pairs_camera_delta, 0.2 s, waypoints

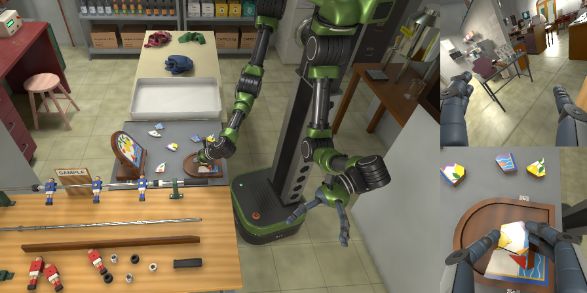R -74 62 1409, -11 18 98, 95 -25 16, 41, tips 0 -30 145, 12 26 146, -12 30 147. L 247 213 745, -57 68 -47, -71 -13 69, 126, tips 0 75 145, 12 -74 147, -12 -74 147. Base. Camera 1082, 4 -71 -70

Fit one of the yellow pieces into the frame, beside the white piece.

R: position x=-1 y=+8 z=+8 rotation rx=-0.1 ry=-0.1 rz=-0.5 grip=-15 thumb thumb_x=+0 thumb_y=+4 thumb_z=-1 index index_x=+0 index_y=-1 index_z=+0 middle middle_x=+0 middle_y=-6 middle_z=-1 | L: position x=+0 y=+0 z=+0 | base forward=+0 left=+0 turn_left=+0.0
